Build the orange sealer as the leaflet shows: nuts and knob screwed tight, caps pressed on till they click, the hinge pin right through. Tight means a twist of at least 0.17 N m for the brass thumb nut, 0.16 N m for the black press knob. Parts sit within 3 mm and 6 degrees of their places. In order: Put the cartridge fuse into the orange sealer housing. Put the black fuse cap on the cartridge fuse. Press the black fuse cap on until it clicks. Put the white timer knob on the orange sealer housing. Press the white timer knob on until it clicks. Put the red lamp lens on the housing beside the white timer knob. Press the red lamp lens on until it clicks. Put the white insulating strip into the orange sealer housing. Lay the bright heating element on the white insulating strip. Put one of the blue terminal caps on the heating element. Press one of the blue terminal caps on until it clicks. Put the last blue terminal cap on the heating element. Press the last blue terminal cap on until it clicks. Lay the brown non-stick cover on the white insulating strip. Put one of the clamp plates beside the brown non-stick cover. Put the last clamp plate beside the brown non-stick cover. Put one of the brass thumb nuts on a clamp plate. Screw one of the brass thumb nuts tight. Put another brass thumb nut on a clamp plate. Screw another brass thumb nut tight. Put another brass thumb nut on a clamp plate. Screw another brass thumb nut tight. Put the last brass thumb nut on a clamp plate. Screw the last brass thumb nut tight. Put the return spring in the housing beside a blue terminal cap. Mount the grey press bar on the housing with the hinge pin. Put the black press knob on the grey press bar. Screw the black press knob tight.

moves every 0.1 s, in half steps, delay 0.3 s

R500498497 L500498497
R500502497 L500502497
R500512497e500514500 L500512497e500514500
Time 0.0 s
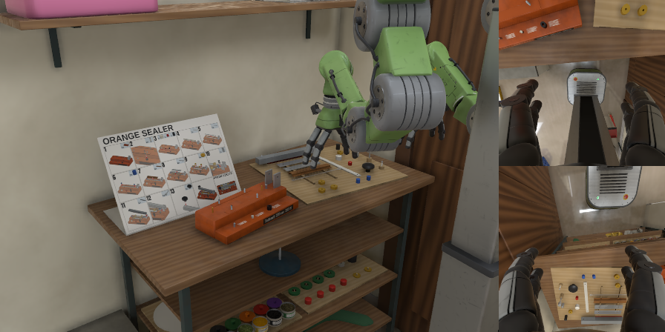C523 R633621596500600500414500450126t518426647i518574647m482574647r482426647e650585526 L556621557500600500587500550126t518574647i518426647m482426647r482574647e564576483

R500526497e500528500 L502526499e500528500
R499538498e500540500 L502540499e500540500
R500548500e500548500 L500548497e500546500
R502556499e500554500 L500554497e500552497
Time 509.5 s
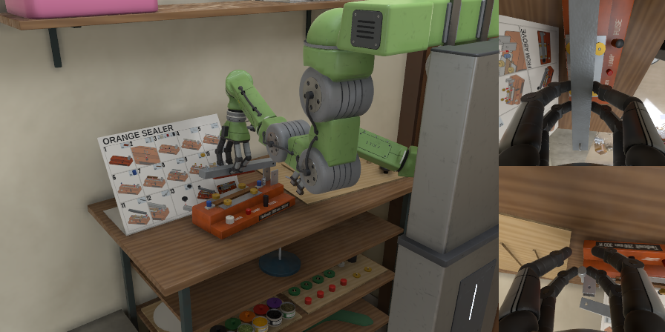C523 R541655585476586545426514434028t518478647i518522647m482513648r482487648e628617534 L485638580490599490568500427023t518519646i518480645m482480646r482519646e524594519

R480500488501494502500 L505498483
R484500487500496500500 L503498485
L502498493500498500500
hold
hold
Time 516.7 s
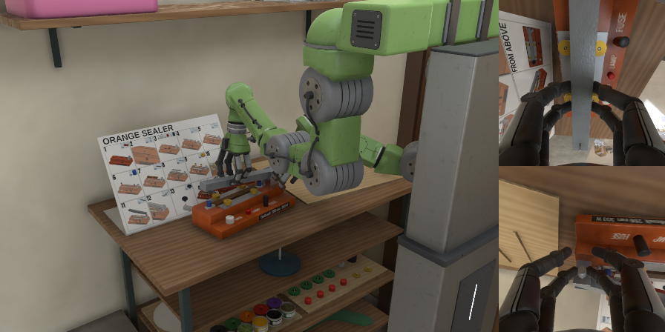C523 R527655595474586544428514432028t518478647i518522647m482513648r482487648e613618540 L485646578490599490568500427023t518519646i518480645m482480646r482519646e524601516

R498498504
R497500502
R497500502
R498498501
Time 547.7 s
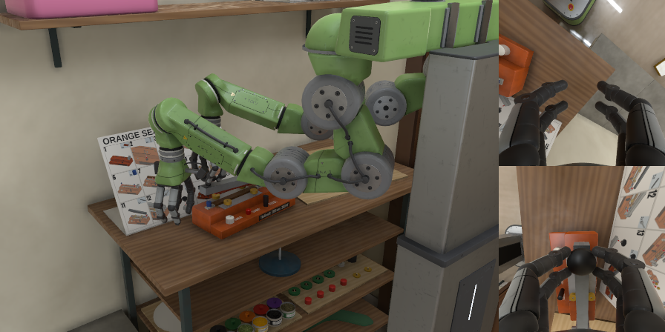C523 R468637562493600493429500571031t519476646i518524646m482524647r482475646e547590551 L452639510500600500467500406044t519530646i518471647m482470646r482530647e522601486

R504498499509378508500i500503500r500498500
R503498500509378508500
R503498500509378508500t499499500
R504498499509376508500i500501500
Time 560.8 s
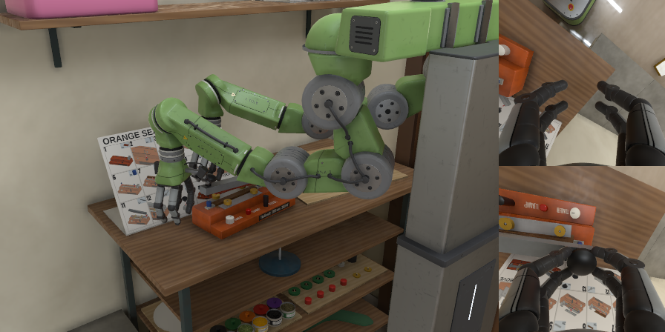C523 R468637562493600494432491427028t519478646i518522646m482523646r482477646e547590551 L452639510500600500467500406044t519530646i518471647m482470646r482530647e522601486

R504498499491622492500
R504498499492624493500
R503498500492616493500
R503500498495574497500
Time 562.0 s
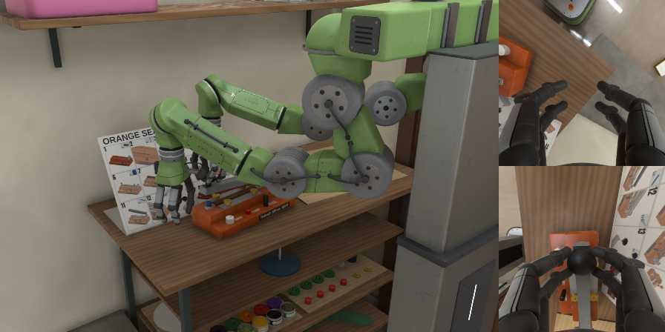C523 R468637562493600493433500574028t519478646i518522646m482523646r482477646e547591551 L452639510500600500467500406044t519530646i518471647m482470646r482530647e522601486

R504498499501488502500t500498500i500502500m500502500r500499500
R503498498504450505500t500498500i500502500m500502500r500498500
R503498500505408506500t500496500i500504500m500504500r500497500
R504498499508386507500i500503500r500497500
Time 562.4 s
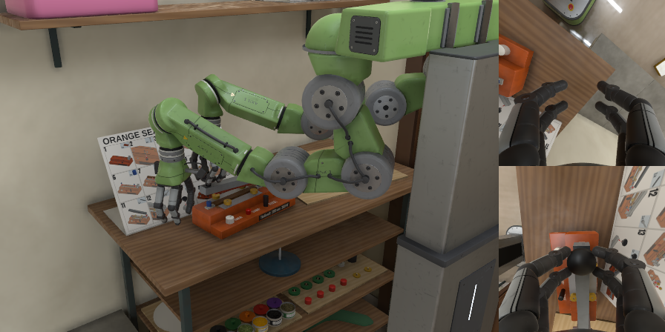C523 R468637562493600493431500572031t519477646i518524646m482524647r482475647e547591551 L452639510500600500467500406044t519530646i518471647m482470646r482530647e522601486

R504498499509384508500t500498500
R504500499509382508500i500501500
R504498499509382508500t499499500i500501500
R503496500509382508500
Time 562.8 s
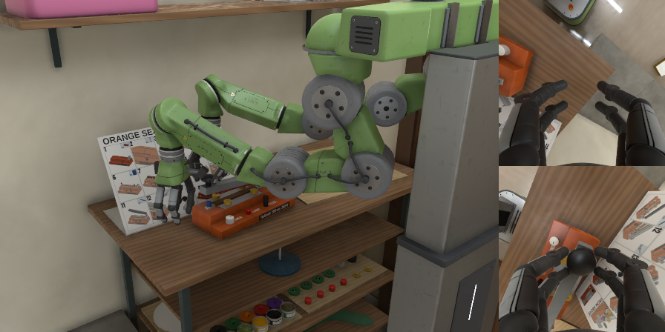C523 R468637562493600493404495526038t519473646i518527646m482528647r482473647e547590551 L452639510500600500467500406044t519530646i518471647m482470646r482530647e522601486

R504498499509382508500
R504500499509382508500
R504498499509382508500
R503498500508382507500
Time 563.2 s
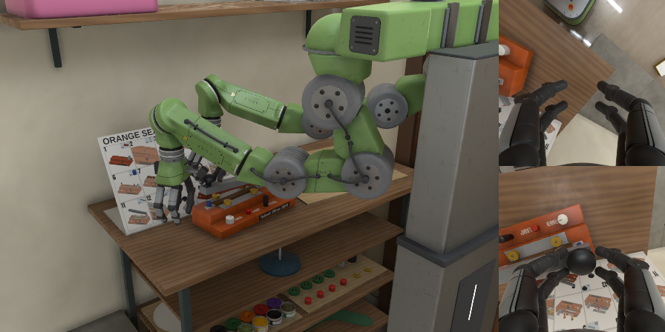C523 R468637562493600493417490445041t519472646i518528646m482529647r482471647e547590551 L452639510500600500467500406044t519530646i518471647m482470646r482530647e522601486

R504498499508382507500
R504498499507382509500
R504498499507382509500
R503496500509382508500
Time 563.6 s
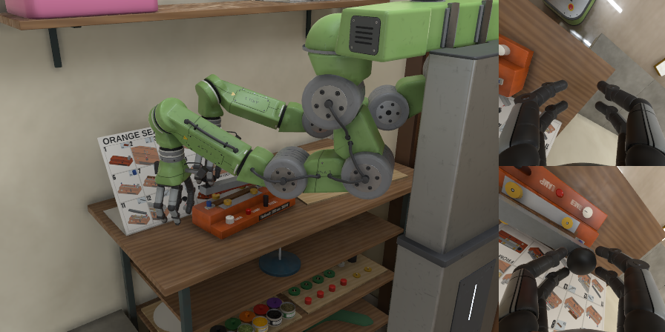C523 R468637562493600493488493401041t518471646i518528646m482529647r482471647e548588551 L452639510500600500467500406044t519530646i518471647m482470646r482530647e522601486

R504498499509390508500
R504500499505428506500
R503498500502472503500
R503496500
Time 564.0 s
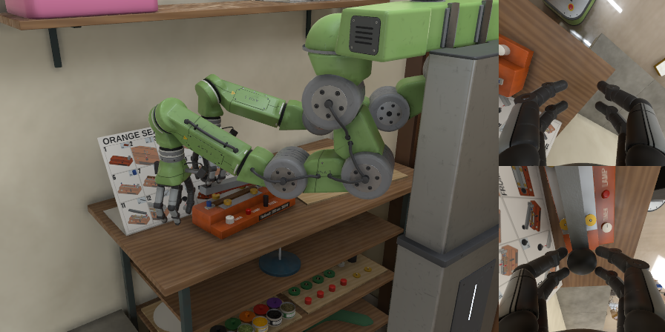C523 R468637562493600493567499425041t518471646i518528646m482529647r482471647e548587551 L452639510500600500467500406044t519530646i518471647m482470646r482530647e522601486

hold
Rt500502500i500498500m500497500r500503500
R504498499500502500500t500504500i500495500m500495500r500505500
R504498499500506500500m500495500r500505500
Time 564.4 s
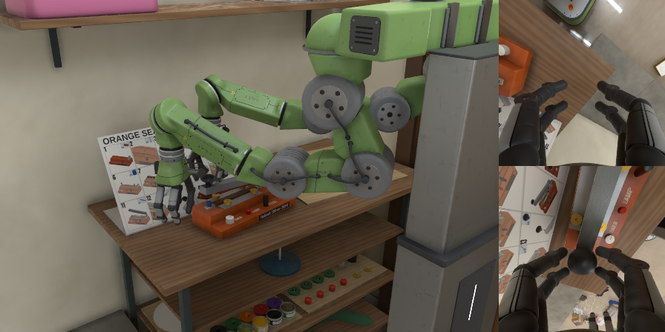C523 R468637562493600493587503450041t518471646i518528646m482529647r482471647e548586551 L452639510500600500467500406044t519530646i518471647m482470646r482530647e522601486

R503498500500508500500t500504500i500495500m500495500r500505500
R502498499499514498500t500504500i500499500m500495500r500501500
R503498498496544498500t500501500i500497499m500496499r500504499
R504498499493580495500t500505498i500491497m500491497r500509497
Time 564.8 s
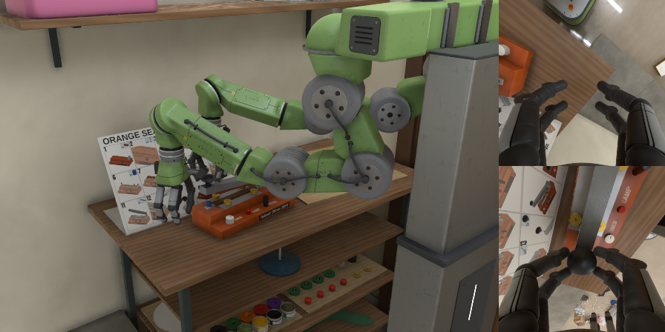C523 R468637562493600493585503448034t518475646i518525647m482525647r482475647e548586551 L452639510500600500467500406044t519530646i518471647m482470646r482530647e522601486

R504500499492598493500t500508497i500486495m500487495r500514495
R503498500492602493500t500510497i500486496m500486495r500514495
R504498499492602493500i500486496r500515495
R504498499492602493500r500514496
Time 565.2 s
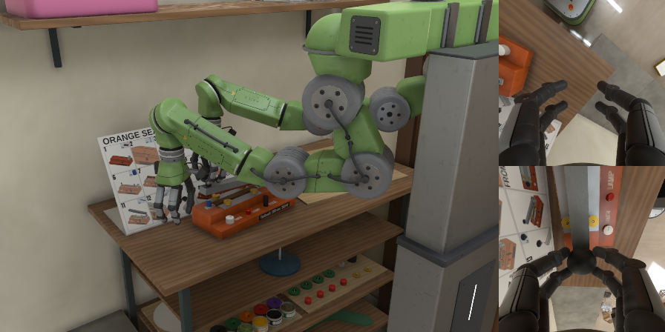C523 R468637562493599493559499419032t518476646i518523646m482523646r482477646e548587551 L452639510500600500467500406044t519530646i518471647m482470646r482530647e522601486

R504498499492602493500
R504498499492596493500
R504498499496562495500
R504498499499524498500
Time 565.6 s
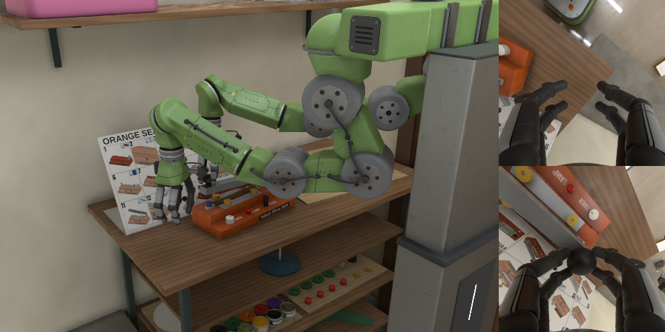C523 R468637562493599493489492401030t519477646i518523646m482522646r482477646e548589551 L452639510500600500467500406044t519530646i518471647m482470646r482530647e522601486

hold
R503498500
hold
hold
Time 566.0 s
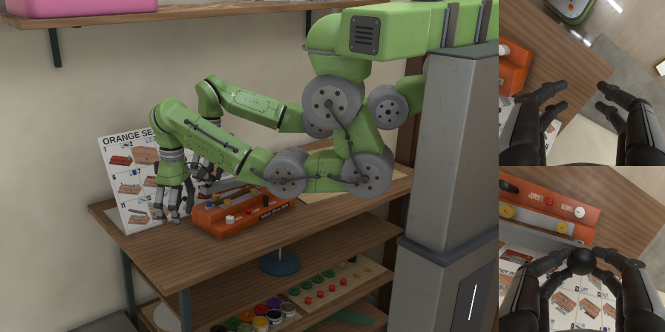C523 R468637562493600493454491412030t519477646i518523646m482522646r482477646e548589551 L452639510500600500467500406044t519530646i518471647m482470646r482530647e522601486

R504498499499516498500
R504498499498530497500
R504498499496538498500
R504498499497538500500
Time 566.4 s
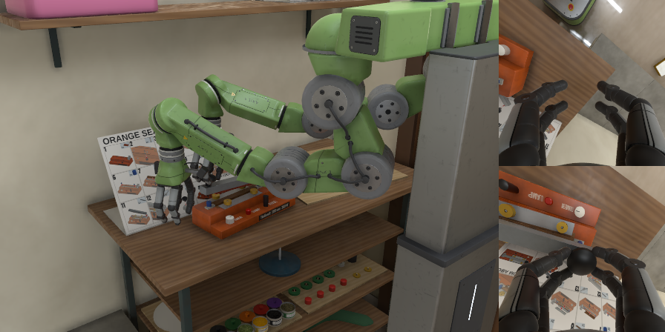C523 R468637562493600493453491412030t519477646i518523646m482522646r482477646e548589551 L452639510500600500467500406044t519530646i518471647m482470646r482530647e522601486

R504498499499538498500
R502498499498538497500
R502498499498538497500
R503496500496538498500
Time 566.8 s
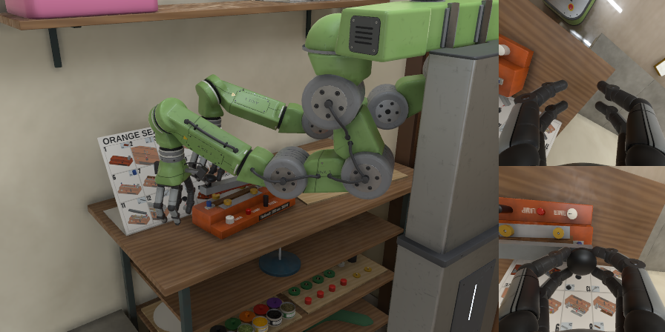C523 R468637562493599493432490428030t519477646i518523646m482522646r482478646e548590551 L452639510500600500467500406044t519530646i518471647m482470646r482530647e522601486

R504498499496540498500
R504498499497540500500
R503498498499538498500
R503498498498538497500
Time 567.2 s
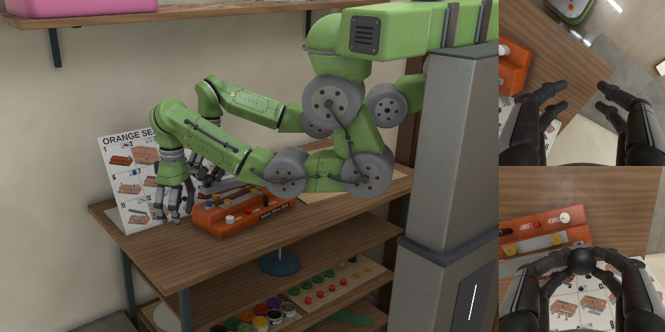C523 R468637562493600493414490450030t519477646i518523646m482522646r482477646e547589551 L452639510500600500467500406044t519530646i518471647m482470646r482530647e522601486

R504496499498538497500
R504498499496536498500
R504498499497528500500
R504498499499520498500
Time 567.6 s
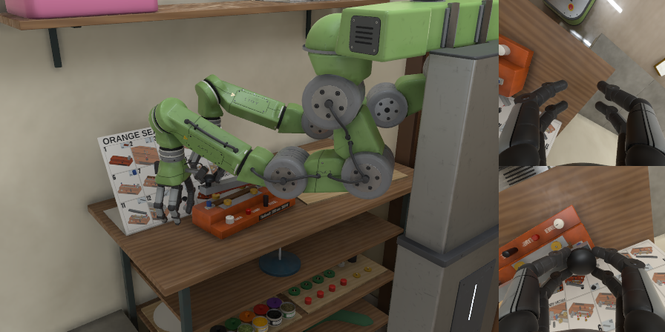C523 R468637562493600493403492476030t519477646i518522646m482522646r482477646e547590551 L452639510500600500467500406044t519530646i518471647m482470646r482530647e522601486

R504498499499516498500
R503498498500514500500
R504498499500514500500
R504498499499514498500
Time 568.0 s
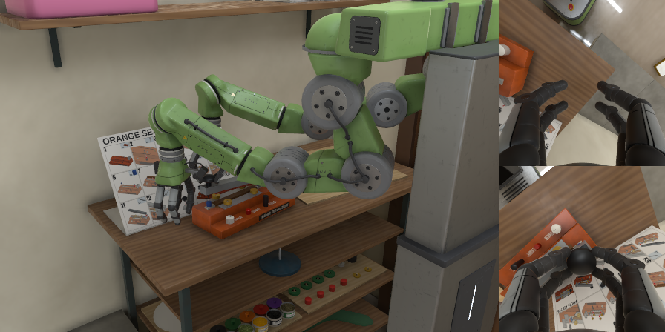C523 R468637562493600493400493493029t519477646i518522646m482522646r482478646e547590551 L452639510500600500467500406044t519530646i518471647m482470646r482530647e522601486

R504498499500496500500
hold
R504498499501496502500
hold
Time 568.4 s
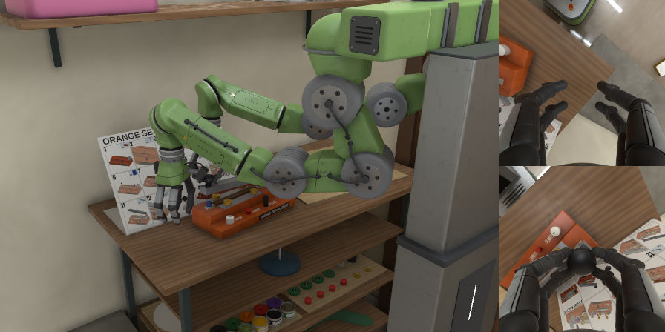C523 R468637562493600493400493501029t519477646i518522646m482522646r482478646e547590551 L452639510500600500467500406044t519530646i518471647m482470646r482530647e522601486

hold
hold
R503498500499516498500
R504498499496532498500
R504498499496540498500
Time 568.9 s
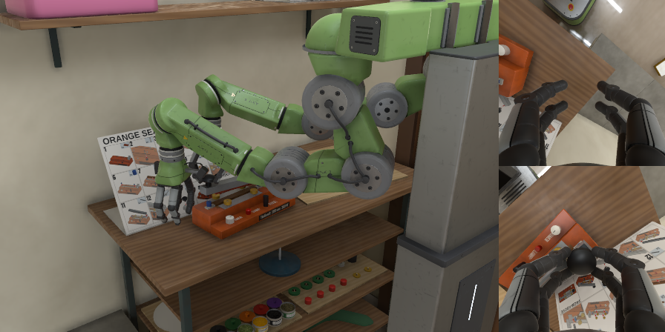C523 R468637562493600494400493497029t519477646i518522646m482522646r482477646e547590551 L452639510500600500467500406044t519530646i518471647m482470646r482530647e522601486

R504498499498538497500
R504498499501494502500
hold
hold
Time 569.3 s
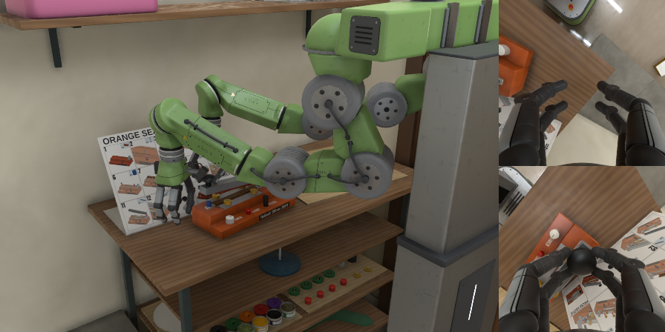C523 R468637562493600493401494515029t519477646i518522646m482522646r482478646e547590551 L452639510500600500467500406044t519530646i518471647m482470646r482530647e522601486

hold
hold
R503498500500494500500t499506498i501490497m501490497r501510497
R502498499500490500500t500502499i500497499m500497499r500504499
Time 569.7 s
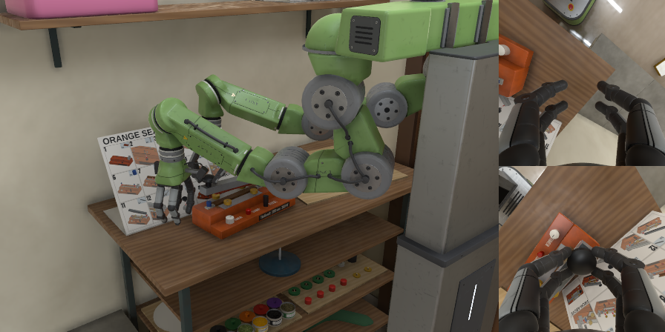C523 R469637562493600493401494512028t519478646i518522646m482522646r482478646e548591551 L452639510500600500467500406044t519530646i518471647m482470646r482530647e522601486

R502496499501488502500t500499500i500501500m500501500r500499500
R504498499501486502500t500499500i500501500m500502500
R504498499501486502500t500498500i500502500m500502500r500499500
R504492499501488502500t500497500i500502500m500503500r500499500
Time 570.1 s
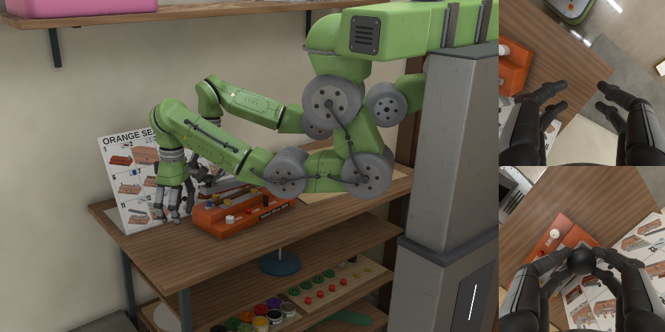C523 R468637562493600493401494509029t519478646i518522646m482522646r482477646e547590551 L452639510500600500467500406044t519530646i518471647m482470646r482530647e522601486

R509466498501492502500t499494500i500506500m500506500r500494500
R515434493t499489500i500511500m500512500r500488500
R527412479503498495500r500490500
R539404462508500491500
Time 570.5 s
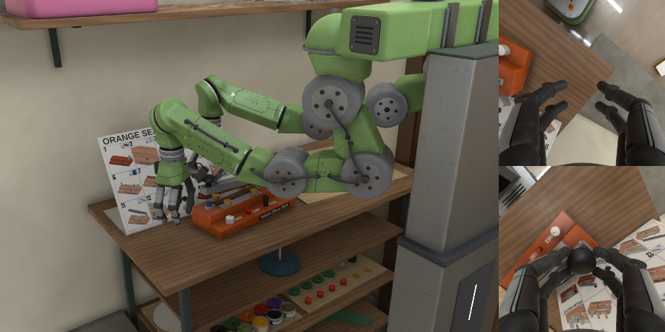C523 R468637562493600493400493500034t519475646i518525646m482524646r482475646e547590551 L452639510500600500467500406044t519530646i518471647m482470646r482530647e522601486

R542412456510500490500
R536430461508500488500
R524458479
hold
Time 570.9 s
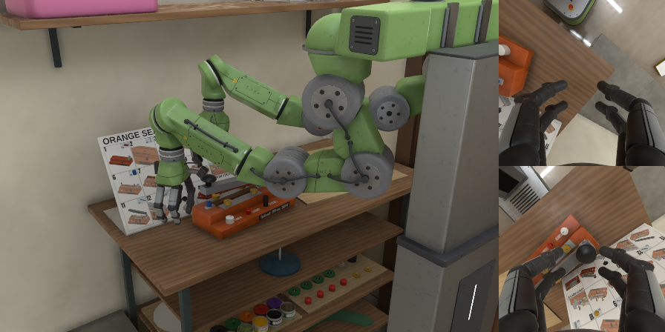C523 R473621558495600496400495498054t518465646i518535646m482535646r482465646e547586548 L452639510500600500467500406044t519530646i518471647m482470646r482530647e522601486

hold
Re503486500 Le498502501
R504498499
hold
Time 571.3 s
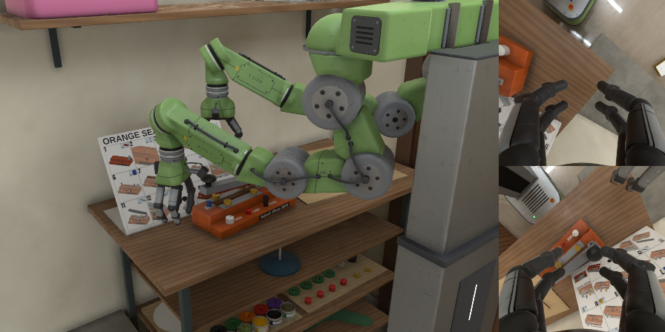C523 R478612553500600500400500498055t518464646i518536646m482536646r482464646e549577545 L452639510500600500467500406044t519530646i518471647m482470646r482530647e521601486

hold
hold
hold
hold
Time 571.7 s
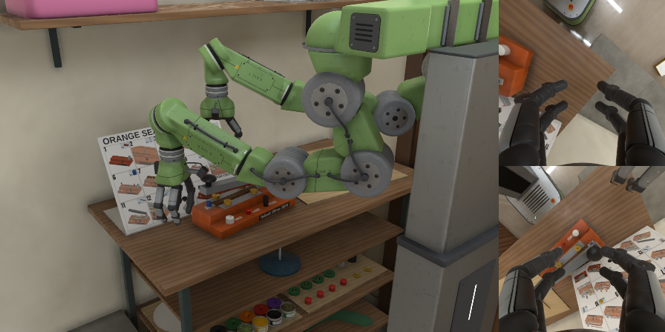C523 R477612553500600500400500498055t518464646i518536646m482536646r482464646e550575545 L452639510500600500467500406044t519530646i518471647m482470646r482530647e521601486

hold
hold
hold
hold
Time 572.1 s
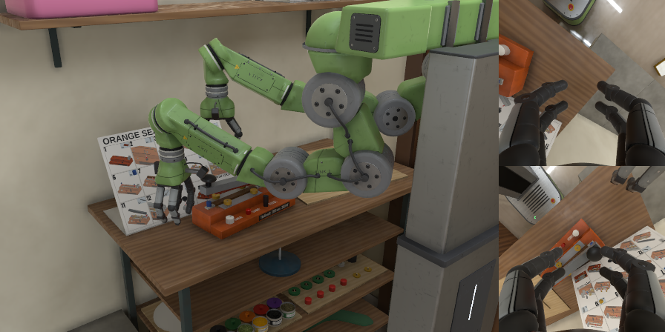C523 R477612553500600500400500498055t518464646i518536646m482536646r482464646e550575545 L452639510500600500467500406044t519530646i518471647m482470646r482530647e521601486

hold
hold
hold
hold
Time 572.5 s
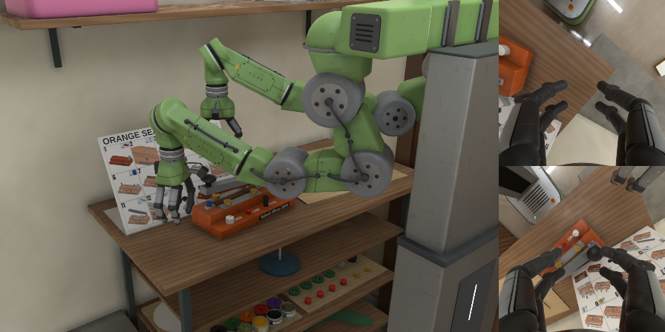C523 R478612553500600500400500498055t518464646i518536646m482536646r482464646e550575545 L452639510500600500467500406044t519530646i518471647m482470646r482530647e521601486

hold
hold
hold
hold
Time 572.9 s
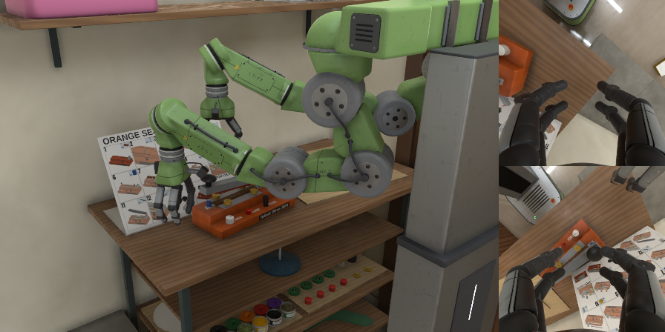C523 R477612553500600500400500498055t518464646i518536646m482536646r482464646e550575545 L452639510500600500467500406044t519530646i518471647m482470646r482530647e521601486

done
